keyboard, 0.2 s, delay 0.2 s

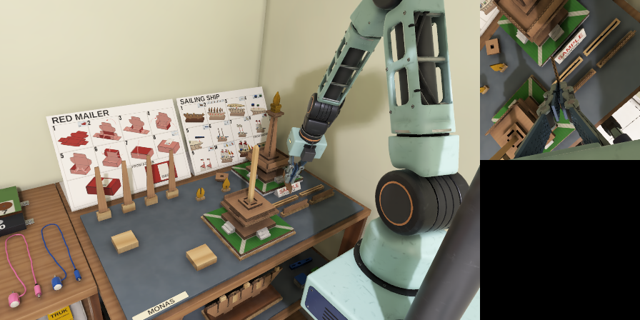R 201 535 889, -12 95 30, 99 9 9, 3. Base. Camera 674, 4 48 88, 100 -8 0

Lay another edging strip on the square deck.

> a22 s23 k1 q10 j1 x3
